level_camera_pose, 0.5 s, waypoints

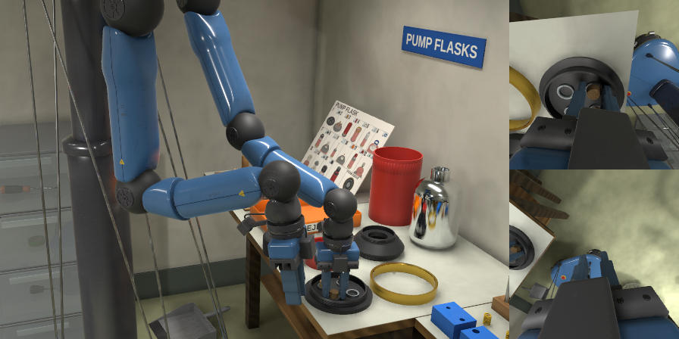R 87 570 933, 16 98 -6, -33 0 -94, 24. L 199 712 1174, 0 100 0, -100 0 -7, 30. Base. Camera 735, 1 33 94, 100 -2 0
R522643483516598494467500406024 L550678543500600500400500493030 B500500500

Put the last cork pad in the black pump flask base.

R522642483 L549669550501600500401501485029
